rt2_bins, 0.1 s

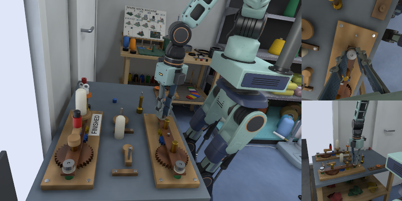R 381 196 75, 0 0 -100, -85 -52 -1, 23. Base. Camera 572 824 447, -19 -87 -46, -98 14 15

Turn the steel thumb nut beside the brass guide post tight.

0 128 128 128 128 128 127 230 128 128 128
